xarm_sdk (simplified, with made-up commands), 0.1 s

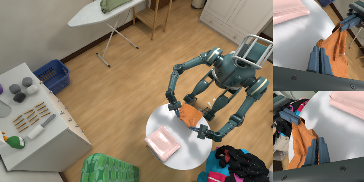R 617 -74 832, 22 81 -54, 77 -48 -42, 4. L 617 67 826, 18 -82 -54, -79 -45 42, 3. Base. Camera 1215 -14 2134, -34 -33 -88, -73 68 2
right.set_servo_cartesian([616.6, -74.2, 831.5, -142.3, -47.2, 28.4])
right.set_gripper_position(30)
left.set_servo_cartesian([617.2, 66.7, 826.2, 142.1, -46.7, -30.6])
left.set_gripper_position(22)
base.move(0.0, 0.0, 0.0)

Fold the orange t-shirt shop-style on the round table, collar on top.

right.set_servo_cartesian([618.7, -74.6, 829.6, -142.1, -46.7, 27.5])
right.set_gripper_position(41)
left.set_servo_cartesian([619.0, 66.8, 824.8, 142.0, -46.1, -30.0])
left.set_gripper_position(0)
base.move(-0.2, 0.0, 0.0)
